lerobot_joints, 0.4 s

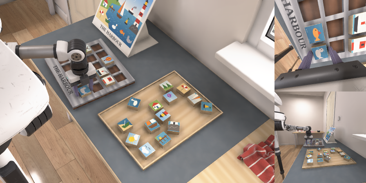R joints -98 85 96 137 98 89 -116, 526 157 35, 0 0 -100, 97 -23 0, 54. Torso joints 585. Base. Camera 100 -552 982, 47 44 -76, 71 -71 3
{"j1.pos": -98.0, "j2.pos": 84.7, "j3.pos": 96.4, "j4.pos": 137.2, "j5.pos": 98.4, "j6.pos": 89.4, "j7.pos": -116.5, "grip.pos": 49, "t1.pos": 585.1, "forward.pos": 0.0, "left.pos": 0.0, "turn_left.pos": 0.0}

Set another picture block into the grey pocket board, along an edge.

{"j1.pos": -98.0, "j2.pos": 84.7, "j3.pos": 96.4, "j4.pos": 137.2, "j5.pos": 98.4, "j6.pos": 89.4, "j7.pos": -116.5, "grip.pos": 44, "t1.pos": 585.0, "forward.pos": 0.0, "left.pos": 0.0, "turn_left.pos": 0.0}
